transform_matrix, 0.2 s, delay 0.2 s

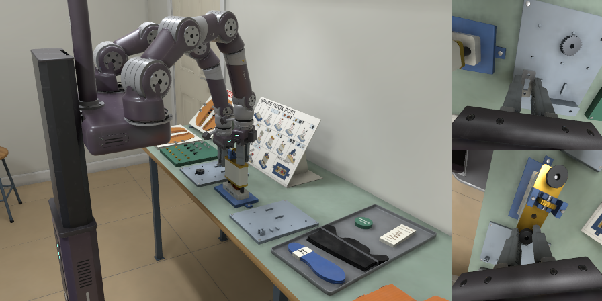R 444 -55 167, 0 0 -100, 83 55 0, 23. L 474 150 75, -1 1 -100, -1 100 1, 20. Base. Camera -273 -1250 742, 44 82 -36, 88 -47 1
right matrix: -0.555 0.832 0.000 0.444 0.832 0.555 0.004 -0.055 0.004 0.003 -1.000 0.167; gripper: 0.023
left matrix: -1.000 -0.005 -0.010 0.474 -0.005 1.000 0.006 0.150 0.010 0.006 -1.000 0.075; gripper: 0.020
base: 0.000 0.000 0.000

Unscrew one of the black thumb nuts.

right matrix: -0.556 0.831 -0.001 0.444 0.831 0.556 0.004 -0.055 0.004 0.002 -1.000 0.167; gripper: 0.000
left matrix: -1.000 -0.006 -0.001 0.473 -0.006 1.000 0.005 0.151 0.001 0.005 -1.000 0.023; gripper: 0.000
